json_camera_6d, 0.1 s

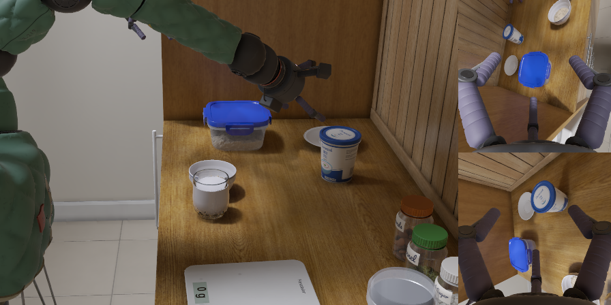R 172 -110 1428, 58 29 76, 40 71 -58, 102. L -163 -306 1683, 57 75 -34, -80 44 -41, 102. Camera 716, 2 -91 -42
{"right": {"position": [0.172, -0.110, 1.428], "rotation": [0.709, -0.637, -0.302, 0.396, 0.715, -0.576], "gripper": 0.102}, "left": {"position": [-0.163, -0.306, 1.683], "rotation": [0.156, -0.505, -0.849, -0.803, 0.435, -0.407], "gripper": 0.102}}

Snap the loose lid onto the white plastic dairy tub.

{"right": {"position": [0.171, -0.108, 1.428], "rotation": [0.713, -0.635, -0.298, 0.396, 0.715, -0.576], "gripper": 0.102}, "left": {"position": [-0.162, -0.306, 1.683], "rotation": [0.157, -0.505, -0.849, -0.804, 0.434, -0.407], "gripper": 0.102}}
